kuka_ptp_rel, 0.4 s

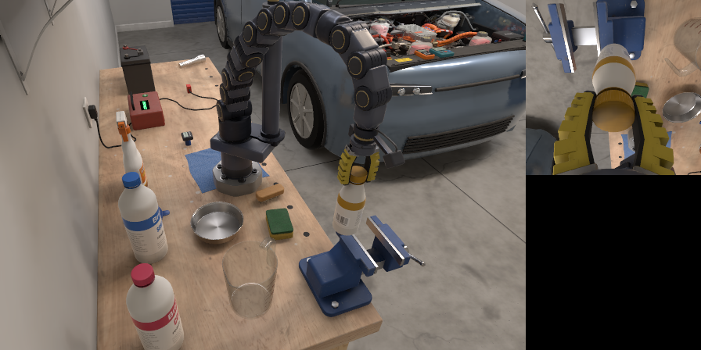R joints -51 12 -8 15 13 28 22, 222 409 321, 0 1 -100, 60 -80 0, 33. Camera 820 480 765, -71 -33 -62, -43 90 1

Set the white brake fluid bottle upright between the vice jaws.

PTP_REL {A1 -1.99, A2 3.51, A3 -2.04, A4 -4.00, A5 0.76, A6 1.51, A7 1.43}
GRIP(23.6)
